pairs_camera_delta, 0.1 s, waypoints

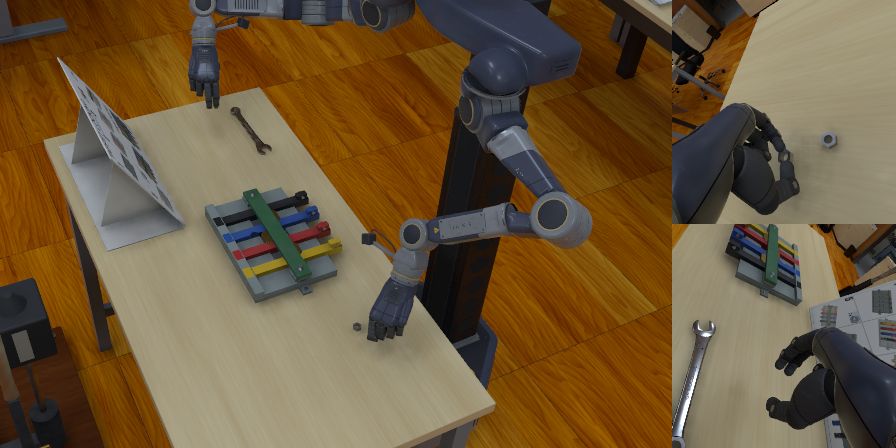R -321 -326 2245, -5 72 69, 10 69 -71, 35, tips 14 22 124, 24 71 125, 7 71 126, -10 40 66, -22 39 59. L 95 234 1844, -5 72 69, 47 -59 66, 5, tips 18 -32 107, 18 -60 108, 6 -44 67, -10 -40 59, -21 -40 54. Base. Camera 2307, 5 -72 -69

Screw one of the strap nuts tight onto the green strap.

R: position x=+0 y=+0 z=+1 rotation rx=+0.3 ry=+0.1 rz=-0.5 grip=+1 thumb thumb_x=+0 thumb_y=+0 thumb_z=+0 index index_x=+0 index_y=-1 index_z=+0 middle middle_x=-1 middle_y=-1 middle_z=+0 ring ring_x=+0 ring_y=+0 ring_z=+0 little little_x=+1 little_y=+1 little_z=-1 | L: position x=-8 y=-36 z=-21 rotation rx=-0.3 ry=+0.5 rz=+0.5 grip=-5 thumb thumb_x=+0 thumb_y=-6 thumb_z=-3 index index_x=+1 index_y=+7 index_z=-3 middle middle_x=+0 middle_y=+0 middle_z=-4 ring ring_x=+0 ring_y=-1 ring_z=-2 little little_x=+0 little_y=-1 little_z=-2
